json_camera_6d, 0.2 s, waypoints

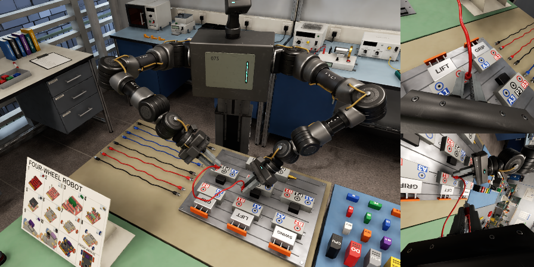R 52 108 944, 75 64 16, 65 -68 -33, 12. L 172 210 1050, -67 68 30, -26 -59 76, 13. Base. Camera 940, -4 -78 -62
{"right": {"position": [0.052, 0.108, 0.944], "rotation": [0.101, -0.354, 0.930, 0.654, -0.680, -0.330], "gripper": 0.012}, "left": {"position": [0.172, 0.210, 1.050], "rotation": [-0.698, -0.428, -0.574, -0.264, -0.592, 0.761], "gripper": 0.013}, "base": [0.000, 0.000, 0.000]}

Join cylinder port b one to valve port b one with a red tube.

{"right": {"position": [0.108, 0.176, 1.001], "rotation": [-0.368, 0.094, 0.925, 0.572, -0.762, 0.305], "gripper": 0.000}, "left": {"position": [0.273, 0.199, 1.053], "rotation": [-0.711, -0.405, -0.575, -0.272, -0.595, 0.756], "gripper": 0.000}, "base": [0.000, 0.000, -0.001]}
